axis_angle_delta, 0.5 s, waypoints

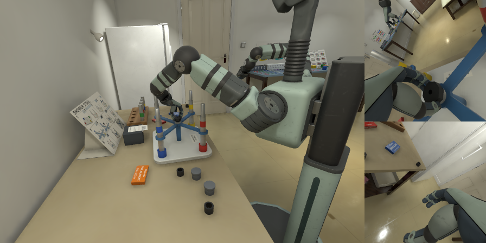R 476 -321 222, -1 0 -100, 97 -26 -1, 64, tips 12 0 105, 20 77 105, 5 77 106, -9 34 55. L 530 172 161, 0 -1 -100, -1 100 -1, 32, tips 13 -17 104, 20 -63 106, 5 -60 105, -8 -35 47. Base. Camera -149 755 521, 68 -62 -40, -69 -72 -5

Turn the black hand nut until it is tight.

right position: 0.0 0.0 0.0; rotation: -0.98 -0.19 0.04 0.1; gripper: 6.5; thumb: 0.0 0.0 0.0; index: 0.0 0.0 0.0; middle: 0.0 0.0 0.0; ring: 0.0 0.0 0.0
left position: 0.0 0.0 0.0; rotation: 0.00 0.00 -1.00 13.1; gripper: 1.7; thumb: 0.1 -2.4 -0.7; index: -0.1 1.6 -0.3; middle: 0.0 1.3 -0.4; ring: 0.0 0.0 0.0
base: 0.0 0.0 0.0
